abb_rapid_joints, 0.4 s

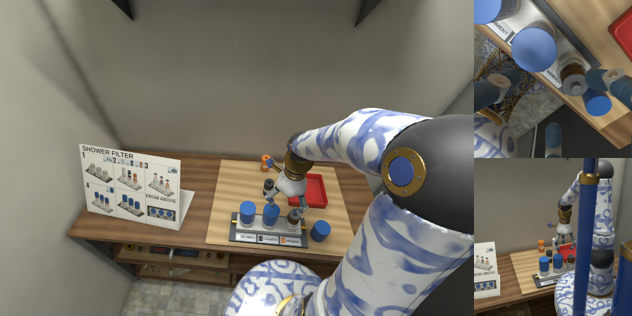R joints 21 9 27 129 -6 43 86, 390 26 224, 0 -1 -100, 26 -97 1, 68, tips 0 -42 147, 36 21 147, -36 21 146. Torso joints 556. Base. Head 5 47. Camera 19 158 820, 68 5 -73, 8 -100 0
MoveAbsJ [20.7,8.6,27.2,128.9,-6.4,43.4,86.0], vmax, fine, tool0;
g_MoveTo 67.9;
Set_thumb [0.0,-42.1,146.7];
Set_index [36.1,21.3,146.7];
Set_middle [-35.9,21.3,146.2];
Set_torso [556.1];
Set_base [0.0,0.0,0.0];
Set_head [4.5,47.1];

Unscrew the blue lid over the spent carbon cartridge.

MoveAbsJ [14.6,13.2,27.5,128.9,-9.0,39.5,128.5], vmax, fine, tool0;
g_MoveTo 67.5;
Set_thumb [0.0,-41.9,146.7];
Set_index [35.9,21.2,146.6];
Set_middle [-36.5,21.1,146.2];
